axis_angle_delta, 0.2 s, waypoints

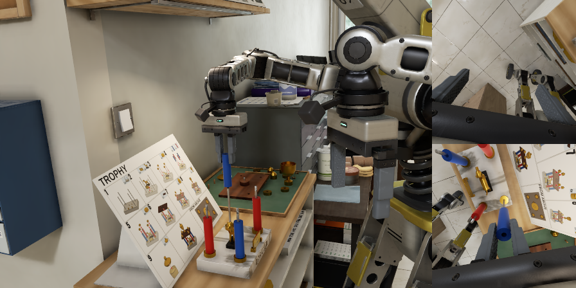R 448 -132 235, 0 0 -100, 80 -60 0, 21. L 342 344 305, 0 0 -100, 0 -100 0, 110. Base. Camera 629 843 535, -15 -96 -25, -98 17 -6

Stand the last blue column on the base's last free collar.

right position: 0.0 0.0 -5.2; rotation: -0.39 0.91 -0.17 0.3; gripper: 1.3
left position: 0.0 0.0 0.0
base: 0.0 0.0 0.0
